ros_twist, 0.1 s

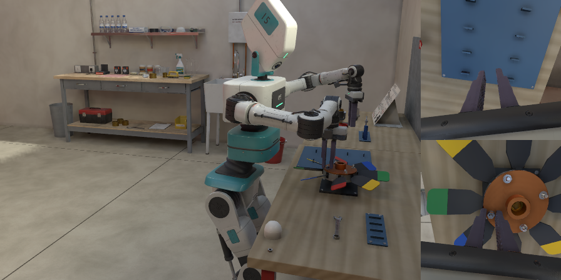R 370 -31 98, 0 0 -100, 100 -2 0, 19. L 410 400 187, 1 0 -100, -39 92 0, 22. Base. Camera 615 -1723 651, -40 88 -26, 91 42 -1

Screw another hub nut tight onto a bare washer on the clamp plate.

right_twist: {linear: {x: 0.000, y: 0.000, z: 0.000}, angular: {x: 0.04, y: 0.02, z: 2.21}}
right_gripper: {position: 0.019}
left_twist: {linear: {x: 0.000, y: 0.000, z: 0.000}, angular: {x: 0.00, y: 0.00, z: 0.00}}
left_gripper: {position: 0.022}
cmd_vel: {linear: {x: 0.000, y: 0.000}, angular: {z: 0.00}}
